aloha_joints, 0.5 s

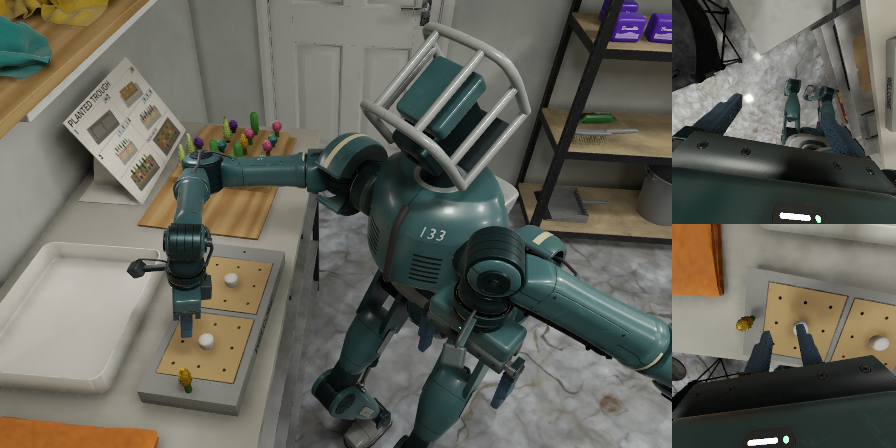R joints 88 46 -76 102 -98 102 -96, 489 -219 157, 15 -7 -99, -50 -87 -1, 34. L joints 138 59 -95 111 -52 114 -120, 319 260 352, 0 0 -100, 0 -100 0, 110. Torso joints 362. Base. Camera 727 416 960, -54 -53 -66, -71 70 2
[2.412, 1.030, -1.655, 1.942, -0.901, 1.983, -2.102, 1.00, 1.538, 0.795, -1.323, 1.783, -1.713, 1.773, -1.669, 0.31, 0.362, 0.000, 0.000, 0.000]

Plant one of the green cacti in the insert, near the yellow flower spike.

[2.412, 1.030, -1.655, 1.943, -0.902, 1.983, -2.102, 1.00, 1.490, 1.191, -1.256, 2.072, -1.611, 1.783, -1.607, 0.31, 0.362, 0.000, 0.000, 0.000]
